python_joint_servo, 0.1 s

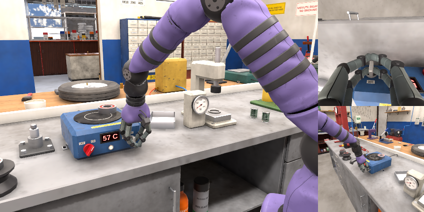R joints 2 32 -23 99 4 40 -69, 562 -216 50, 11 -22 -97, 70 71 -8, 0, tips 18 -6 146, 18 6 146, -18 10 147, -18 -11 147. Torso joints 473. Camera 259 547 391, 27 -93 -26, -96 -28 0
arm.servo_j([0.030, 0.563, -0.403, 1.723, 0.064, 0.704, -1.198])
arm.gripper.move(0.000)
arm.move_thumb(0.018, -0.006, 0.146)
arm.move_index(0.018, 0.006, 0.146)
arm.move_middle(-0.018, 0.010, 0.147)
arm.move_ring(-0.018, -0.011, 0.147)
torso.move(0.473)

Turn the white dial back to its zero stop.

arm.servo_j([-0.090, 0.636, -0.489, 1.645, -0.053, 0.810, -1.081])
arm.move_thumb(0.018, -0.005, 0.145)
arm.move_index(0.018, 0.004, 0.145)
arm.move_middle(-0.018, 0.004, 0.145)
arm.move_ring(-0.018, -0.004, 0.145)
